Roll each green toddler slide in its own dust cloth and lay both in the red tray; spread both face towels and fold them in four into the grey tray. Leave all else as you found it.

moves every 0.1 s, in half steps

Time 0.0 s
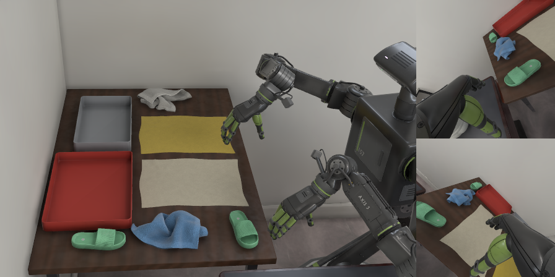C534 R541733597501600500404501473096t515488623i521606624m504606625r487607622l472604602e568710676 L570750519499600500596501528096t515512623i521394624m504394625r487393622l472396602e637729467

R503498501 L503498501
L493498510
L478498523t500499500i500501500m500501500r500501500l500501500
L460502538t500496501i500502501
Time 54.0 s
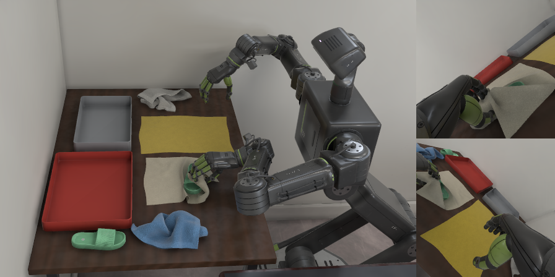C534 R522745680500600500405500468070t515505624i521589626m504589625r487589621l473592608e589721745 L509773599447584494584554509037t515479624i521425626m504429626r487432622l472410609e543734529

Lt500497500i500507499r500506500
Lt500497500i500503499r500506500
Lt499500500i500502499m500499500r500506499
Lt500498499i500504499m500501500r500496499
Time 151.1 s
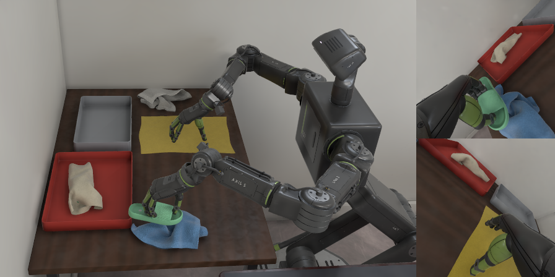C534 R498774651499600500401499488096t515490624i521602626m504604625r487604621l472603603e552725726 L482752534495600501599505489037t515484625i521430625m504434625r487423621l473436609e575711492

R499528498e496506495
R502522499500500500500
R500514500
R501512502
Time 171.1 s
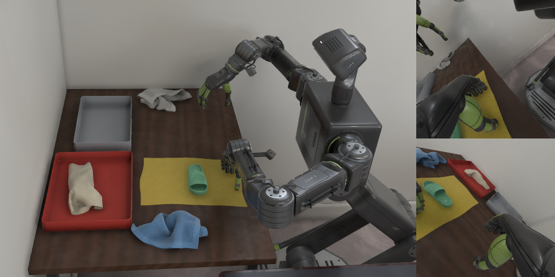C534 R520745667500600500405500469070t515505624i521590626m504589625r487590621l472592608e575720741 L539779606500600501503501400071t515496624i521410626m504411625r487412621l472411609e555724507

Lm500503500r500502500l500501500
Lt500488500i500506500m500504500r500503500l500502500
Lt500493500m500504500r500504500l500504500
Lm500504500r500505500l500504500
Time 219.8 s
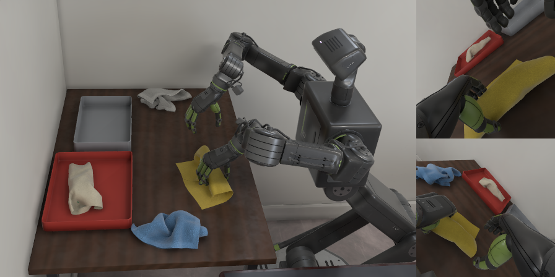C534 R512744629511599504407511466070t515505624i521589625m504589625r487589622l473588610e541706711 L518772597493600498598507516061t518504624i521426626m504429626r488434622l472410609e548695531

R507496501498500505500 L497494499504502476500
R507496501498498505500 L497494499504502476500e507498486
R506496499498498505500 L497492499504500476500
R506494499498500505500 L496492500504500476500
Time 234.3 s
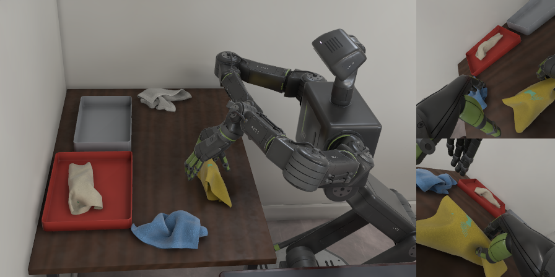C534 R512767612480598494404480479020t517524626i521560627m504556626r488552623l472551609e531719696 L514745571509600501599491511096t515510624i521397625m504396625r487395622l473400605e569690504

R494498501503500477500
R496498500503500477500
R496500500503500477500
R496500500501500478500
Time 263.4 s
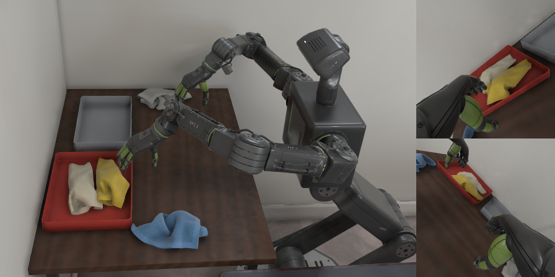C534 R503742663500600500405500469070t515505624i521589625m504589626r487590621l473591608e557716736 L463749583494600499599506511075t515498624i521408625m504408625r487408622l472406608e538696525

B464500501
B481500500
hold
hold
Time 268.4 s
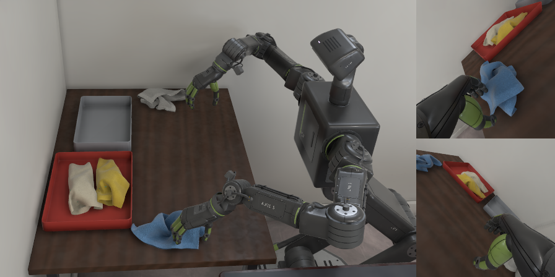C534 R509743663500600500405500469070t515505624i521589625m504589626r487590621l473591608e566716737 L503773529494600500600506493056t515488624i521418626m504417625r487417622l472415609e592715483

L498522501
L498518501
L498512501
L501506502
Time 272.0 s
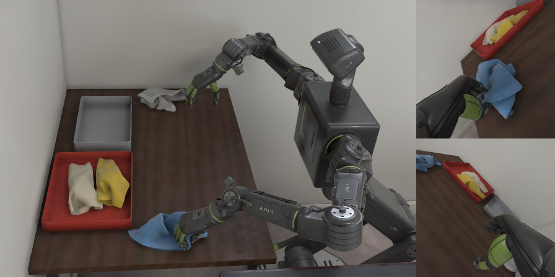C534 R509743663500600500405500469070t515505624i521589625m504589626r487590621l473591608e566716737 L502777529492600501599508493001t517456621i522439625m504440624r487444622l472442609e591716483

Lm501508497
hold
Lt502477488i498519493r500501500
hold
Lt502476488l500501500
Lm501509497
hold
L503496501t502475487i498520492r500501500l500501500
L505488502m500510496
L507478501500502500500i498521492
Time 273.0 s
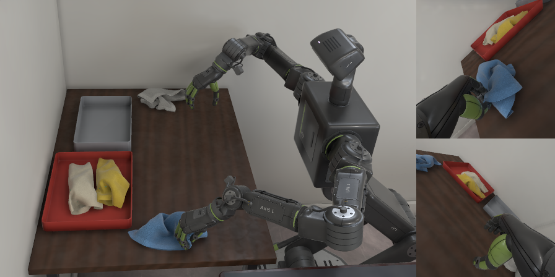C534 R509743663500600500405500469070t515505624i521589625m504589626r487590621l473591608e566716737 L502777529492600501599508493001t517456622i521438625m504441625r487446622l472444609e592716483

L511468504
L514462507500504500500r500501500
L517460508500506500500l501501500
L518460510500508500500
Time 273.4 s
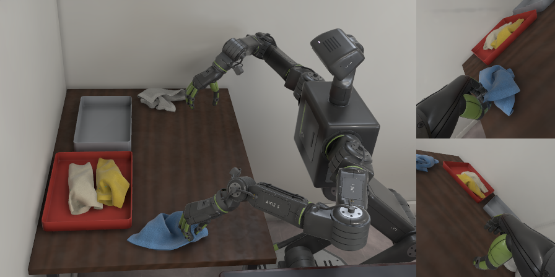C534 R509743663500600500405500469070t515505624i521589625m504589626r487590621l473591608e566716737 L505768530492600501599508490001t517456622i521439626m503441625r487446622l472444609e595715482

L519464513500510500500
L521466517500512500500
L523468522500512500500
L523470527500512500500
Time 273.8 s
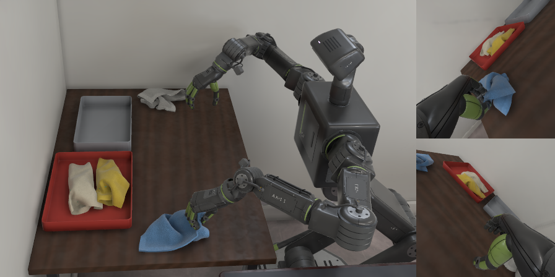C534 R509743663500600500405500469070t515505624i521589625m504589626r487590621l473591608e566716737 L510761534492600502598509481001t517456622i521439626m503441625r487447622l473445609e598714481

L519478522500510500500e506490499
L514486516500508500500t503474486e504490500
L509492509
hold
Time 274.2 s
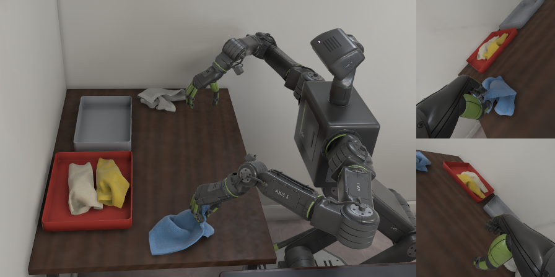C534 R509743663500600500405500469070t515505624i521589625m504589626r487590621l473591608e566716737 L512759537492600502597509476001t517456622i520439626m503441625r487447622l473445609e599713481

L501498502
hold
L500496500
L498482501501502502500
L494464501
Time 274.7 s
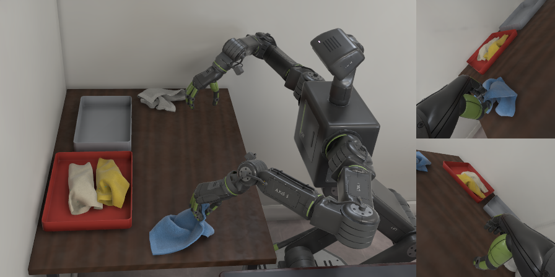C534 R509743663500600500405500469070t515505624i521589625m504589626r487590621l473591608e566716737 L512756538491600502597509476001t517456622i520439626m503441625r487447622l473445609e599712481

L490446502501504502500
L487434506502506504500
L486428508502506504500
L488428512502506504500
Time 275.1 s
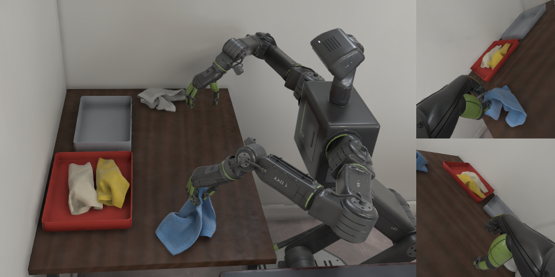C534 R509743663500600500405500469070t515505624i521589625m504589626r487590621l473591608e566716737 L509744539489599504596511473001t517455622i520438626m503441625r487447622l473445609e597709482

L489432514502506504500e487470510
L490432516500506504500
L490432518500508504500
L492434521502510504500i499522491
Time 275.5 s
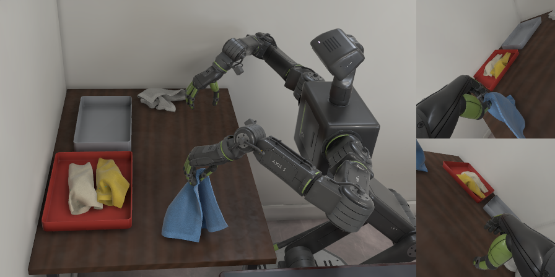C534 R509743663500600500405500469070t515505624i521589625m504589626r487590621l473591608e566716737 L506728543487599505593514467000t517455622i520438626m503441625r487447622l473445609e593703485

L492432526502510504500
L491430533502510504500
L492430539502510504500
L491432542503510505500e476462524
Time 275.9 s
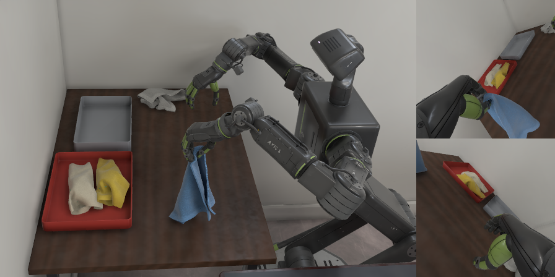C534 R509743663500600500405500469070t515505624i521589625m504589626r487590621l473591608e566716737 L504715549485599507590517461000t516455622i518438626m503442625r487447622l473445609e588697489

L492440545503510505500
L494448549502510504500
L494458549502510504500
L494468549502510504500
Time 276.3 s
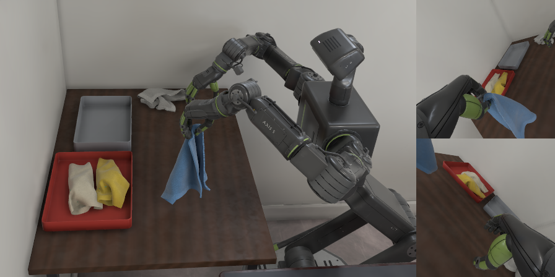C534 R509743663500600500405500469070t515505624i521589625m504589626r487590621l473591608e566716737 L502703561482598510586520453000t517455622i518438626m503442625r487447622l473445609e582690494

L494476553503512503500
L495478557503512503500
L495480557502510504500e476478529
L495482562502512504500e477478531
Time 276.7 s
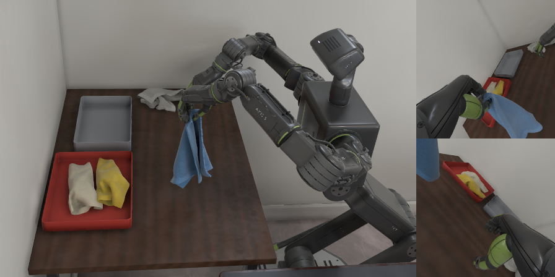C534 R509743663500600500405500469070t515505624i521589625m504589626r487590621l473591608e566716737 L500699574482597512581522446000t517455622i518438626m503442625r487447622l473445609e576686500

L495484566502512504500m502509496e472480535
L494486569501512502500e469482538
L495486571503512501500e467484539
L494488573503512503500e468486541
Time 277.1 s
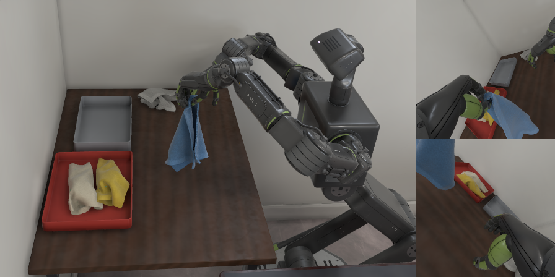C534 R509743664500600500405500469070t515505624i521589625m504589626r487590621l473591608e566716737 L499696590482597515576524439000t518455622i518438626m504442625r487447622l473445609e570682508

L493490576502510504500
L494494573502510504500
L495494562503510503500
L498496543503506501500
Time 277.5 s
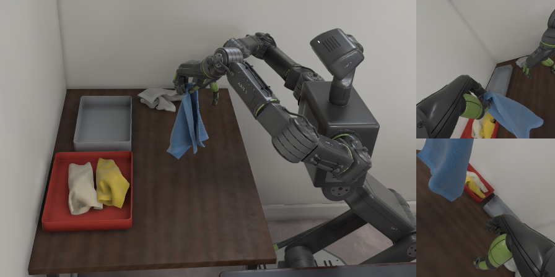C534 R509743664500600500405500469070t515505624i521589625m504589626r487590621l473591608e566716737 L497695605482597518570526434000t518455621i518438626m504443625r487447622l473445609e563679518

L501498522
hold
hold
hold
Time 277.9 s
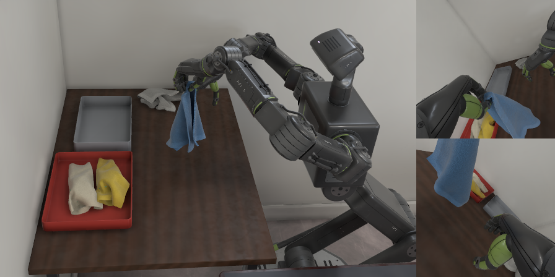C534 R509743664500600500405500469070t515505624i521589625m504589626r487590621l473591608e566716737 L497695606482597518570526434000t518455621i518438626m504443625r487447622l473445609e561679520

hold
hold
L503498497
hold
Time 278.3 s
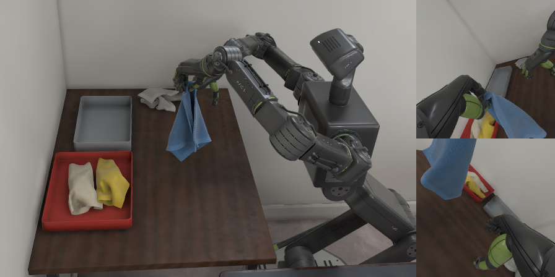C534 R509743664500600500405500469070t515505624i521589625m504589626r487590621l473591608e566716737 L497695606482597518570526434000t518455621i518438626m504443625r487447622l473445609e561679520

hold
hold
L514498487500498500500
L528498479500492500500
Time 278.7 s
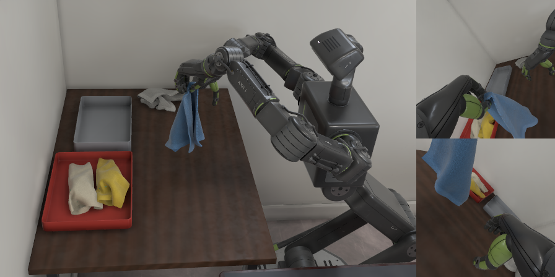C534 R509743664500600500405500469070t515505624i521589625m504589626r487590621l473591608e566716737 L498695606482597518571526434000t518455621i518438626m504443625r487447622l473445609e562679519

L540496468499488498500e538484472
L550496460497484499500
L554498455497482499500
L554500455498482496500
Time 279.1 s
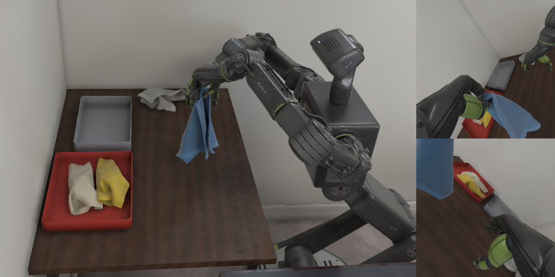C534 R509743664500600500405500469070t515505624i521589625m504589626r487590621l473591608e566716737 L509695596480597514579524444000t518455622i518438626m504442625r487447622l473445609e571676512

L552500456498482496500
L551500457498482496500
L551500457498482496500
L552502454498482496500e548498471
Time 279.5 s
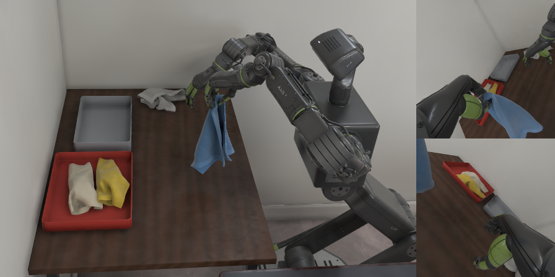C534 R509743664500600500405500469070t515505624i521589625m504589626r487590621l473591608e566716737 L520696587481597511586522455000t517455622i518438626m504442625r487447622l473445609e581676504

L552502454499482498500
L552500454498482496500
L553502452497482495500
L555504448497480493500
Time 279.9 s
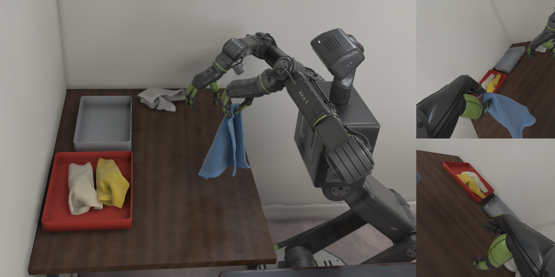C534 R509743664500600500405500469070t515505624i521589625m504589626r487590621l473591608e566716737 L531697576482598507593520467000t517455622i518438626m504442625r487447622l473445609e591677498

L552508450497478493500
L545510455496478491500t502478488i502521492m500509496r500501500e522516481
L527512472497484493500t501483492i502518494m500507497e505512491
L507514490497490495500t501485494i502516495m500506497
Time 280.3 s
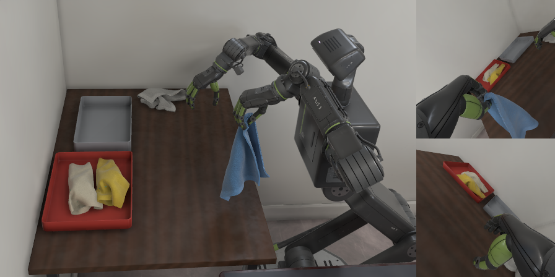C534 R509743663500600500405500469070t515505624i521589625m504589626r487590621l473591608e566716737 L539699568486599503597515481001t518456622i520438626m503442625r487447622l473445609e597681494

L495516503499496494500t499490496i501513496m501505498r500498500l499499500
L489520509499500494500t498503500i500505498m501500499r500493500l499494500
L486524513498500496500t497511502i499501499m501497500r500492499l500493500
L483524515499500498500t496513502i499498499m500495500r500491500l501493500
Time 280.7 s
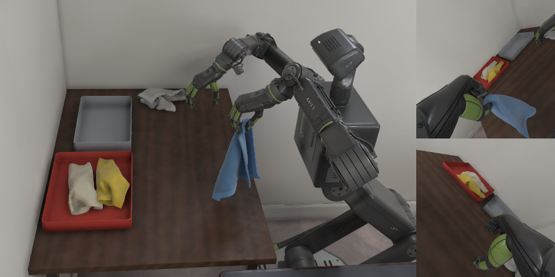C534 R509743664500600500405500469070t515505624i521589625m504589626r487590621l473591608e566716737 L536704570489599502598511482008t517463624i521439625m504440625r487441621l472439609e594680495

L481526515499500498500t497513501i500496499m500493500r500493500l500493500
L479528516498500496500i500495500r500495500l500494500
L477530517500500496500t500503500
L475530518500500496500
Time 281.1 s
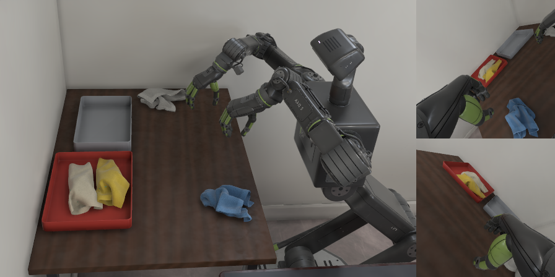C534 R509743664500600500405500469070t515505624i521589625m504589626r487590621l473591608e566716737 L531711574492600502598508481024t515473624i521434625m504434625r487434621l472432609e589680498

L472532521500500496500r500499500e473492519
L469536523499500494500l500499500
L466540527
L463540530498500496500
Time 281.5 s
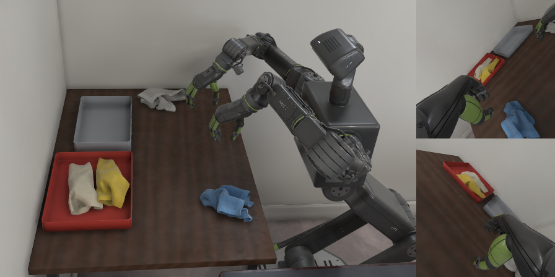C534 R509743664500600500405500469070t515505624i521589625m504589626r487590621l473591608e566716737 L524719580496600501598504481023t515472624i521434625m504434625r487434621l472432609e581678502

L460542532499500494500
L456544533499500494500
L456544533500500496500
L457544535500500496500t500501500i500499500m500499500r500499500l500499500e455502541
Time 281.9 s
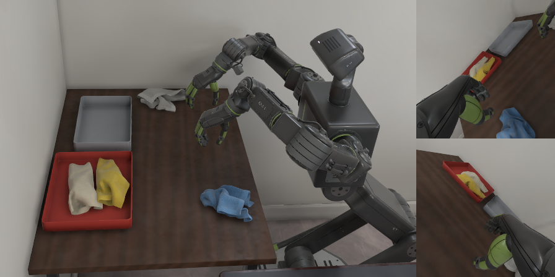C534 R509743664500600500405500469070t515505624i521589625m504589626r487590621l473591608e566716737 L515729587501600500598499481023t515472624i521434625m504434625r487434621l472431609e570679510

L456546533497500495500
L458544533498500496500
L461544531500500496500
L463544530499498494500
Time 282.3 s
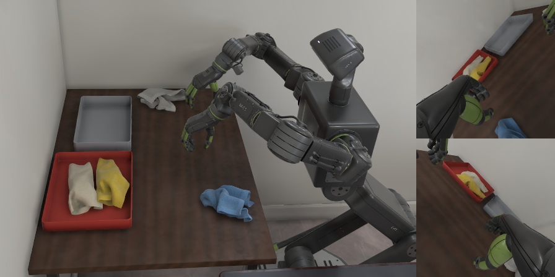C534 R509743664500600500405500469070t515505624i521589625m504589626r487590621l473591608e566716737 L505740595506600499598494481025t515473624i521433625m504433625r487433621l472431609e560681519

L462542528499498494500
L462542528500500496500
L464544527500500496500
L466544527499500494500e467522544
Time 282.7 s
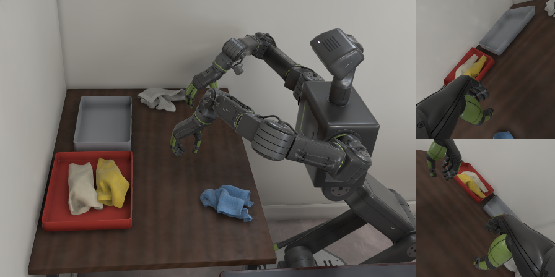C534 R509743664500600500405500469070t515505624i521589625m504589626r487590621l473591608e566716737 L497750602511599498598488482025t515473624i521433625m504433625r487433621l472431609e551687528

L464544527497500495500
L465544529498500496500
L464544527500500496500
L463544526499500494500t500499500r500501500l500501500
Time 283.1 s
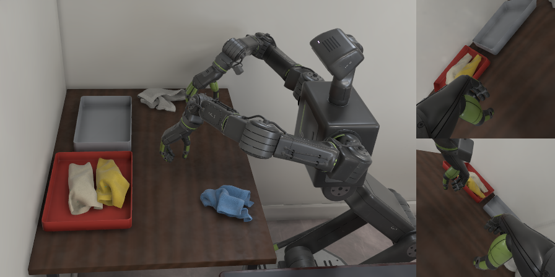C534 R509743664500600500405500469070t515505624i521589625m504589626r487590621l473591608e566716737 L490759607515599497597484482025t515473624i521433625m504433625r487433621l472431609e544693538

L464544527499500494500t501495499i500502500m500501500
L465542529499500494500t500498500m500502500r500502500l500502500
L465542529499500494500t500495499i500503500
L466540527500500496500t500502500i500499500m500499500
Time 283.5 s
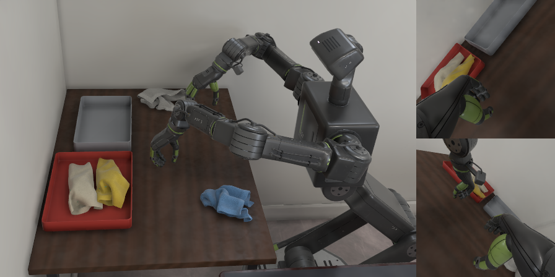C534 R509743664500600500405500469070t515505624i521589625m504589626r487590621l473591608e566716737 L482768614522598496596478482020t515470624i521435625m504435625r487434621l472432609e539703549

L471534522498500496500t500496499i500502499m500501499l500501500e489534547
L478524514499500498500t500503501i501500500m500499500e492524539
L490510507t500497500i500503500m500502500e497510521
L500502500t501491498i500505499m500503500
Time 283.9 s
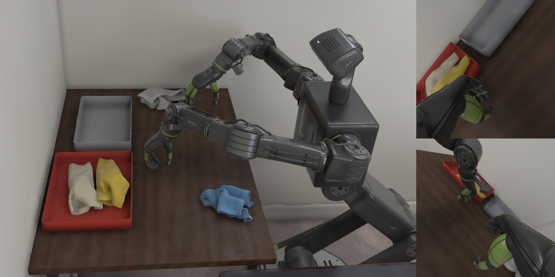C534 R509743664500600500405500469070t515505624i521589625m504589626r487590621l473591608e566716737 L477775618524597496595475482019t515470624i521436625m504435625r487435621l472433609e537708556

L504496498500500500500t501485496i499508498m500505499
Lt500504501i500498501m500500501
Lm500498501
L503496497t499512503i500493502m500496501r500499500l500499500
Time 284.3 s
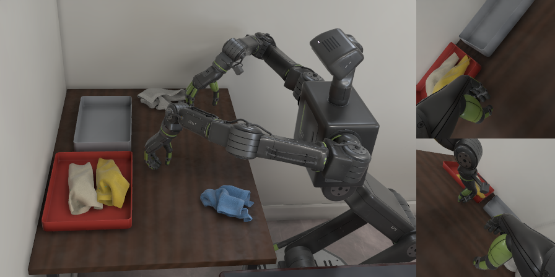C534 R509743664500600500405500469070t515505624i521589625m504589626r487590621l473591608e566716737 L477774618524597495595475482017t515468624i521437626m504436625r487435621l472433609e537708556

L508488488502500504500i500497500
L512476474503500505500t500505500i500496500m500496500r500497500l500496500
L519464460502500508500
L525456453502500508500t500504500i500495500m500496500r500496500l500496500
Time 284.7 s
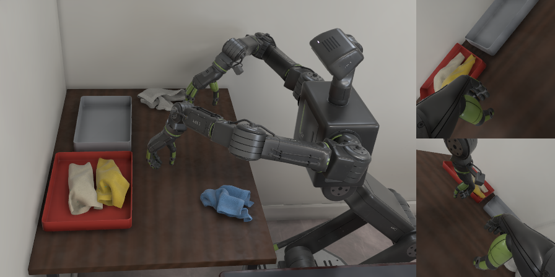C534 R509743664500600500405500469070t515505624i521589625m504589626r487590621l473591608e566716737 L479769612519598496596480481027t515474624i521432626m504432626r487432621l472430609e539704549

L529454447502500510500t500503500r500497500l500497500
L530458446502500510500t500505500i500495500m500496500r500495500l500495500
L530460445502500510500e531464437
L531464444502500508500t500505500i500496500m500496500r500496500l500496500
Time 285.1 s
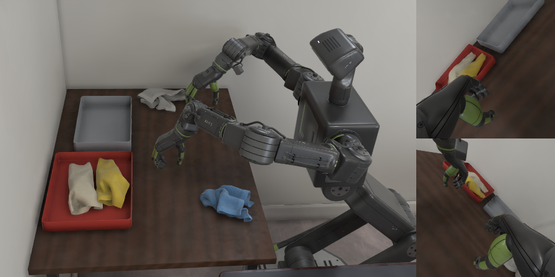C534 R509743664500600500405500469070t515505624i521589625m504589626r487590621l473591608e566716737 L484761602512599498597487481036t515478624i521427626m504428626r487427622l472425609e544696534

L533468443501500506500r500497500
L535474442501502506500t500503500i500497500m500496500r500497500l500497500
L535474442502504504500t500502500
L534474440502506504500t500503500i500497500m500497500r500497500l501497500e543488441
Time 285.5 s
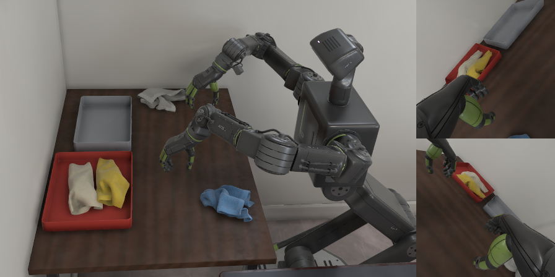C534 R509743664500600500405500469070t515505624i521589625m504589626r487590621l473591608e566716737 L492755588507600499598493479044t515482624i521424626m504423626r487423622l472421609e553692520

L536476439
L538476439501504502500t500503500i500497500m500498500r500497500l500497500
L540478438501506502500
L541478437499506503500t500503500i500497500m500497500r500497500l500497500
